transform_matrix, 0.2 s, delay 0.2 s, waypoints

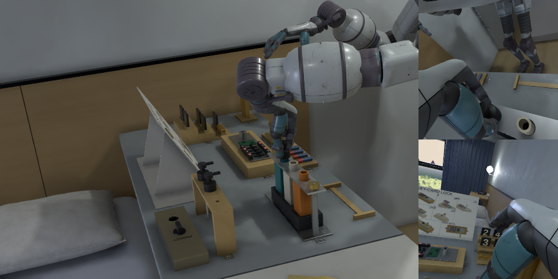R 612 -135 273, 37 40 -84, 92 0 40, 119, tips 21 -14 152, 30 130 154, 6 130 154. L 677 464 168, 3 2 -100, 50 86 3, 15, tips 22 -33 153, 23 -80 155, 9 -56 79. Camera 758 1831 737, 8 -93 -36, -99 -5 -10
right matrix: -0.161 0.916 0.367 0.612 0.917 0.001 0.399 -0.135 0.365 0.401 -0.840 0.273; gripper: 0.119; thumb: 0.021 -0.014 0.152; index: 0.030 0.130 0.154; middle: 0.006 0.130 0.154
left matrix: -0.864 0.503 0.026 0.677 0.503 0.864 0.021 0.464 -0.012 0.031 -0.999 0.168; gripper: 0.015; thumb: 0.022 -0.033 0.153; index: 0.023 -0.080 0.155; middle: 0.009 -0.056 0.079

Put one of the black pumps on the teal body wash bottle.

right matrix: -0.158 0.915 0.371 0.612 0.918 -0.003 0.396 -0.135 0.364 0.403 -0.840 0.273; middle: 0.006 0.130 0.155
left matrix: -0.645 0.763 0.033 0.677 0.764 0.645 0.008 0.464 -0.015 0.031 -0.999 0.168; gripper: 0.000; thumb: 0.023 -0.046 0.150; index: 0.025 -0.069 0.152
